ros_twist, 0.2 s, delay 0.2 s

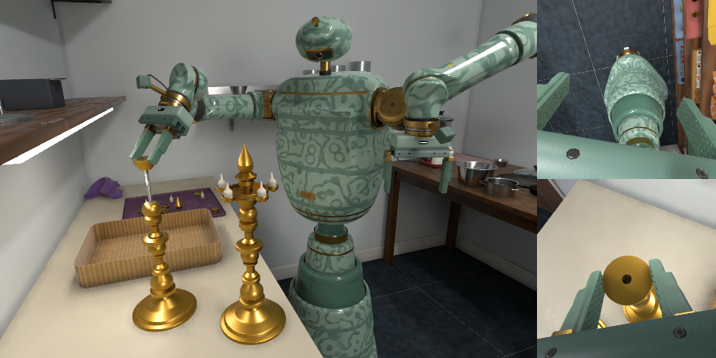R 668 -55 378, 70 13 -71, 17 -98 0, 46. L 256 365 284, -1 -1 -100, 57 -82 0, 110. Base. Camera 1003 593 523, -71 -64 -28, -66 75 -3

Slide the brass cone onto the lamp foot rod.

right_twist: {linear: {x: 0.002, y: -0.001, z: -0.127}, angular: {x: 0.00, y: 0.00, z: 0.00}}
right_gripper: {position: 0.036}
left_twist: {linear: {x: 0.000, y: 0.000, z: 0.000}, angular: {x: 0.00, y: 0.00, z: 0.00}}
left_gripper: {position: 0.110}
cmd_vel: {linear: {x: 0.000, y: 0.000}, angular: {z: 0.00}}
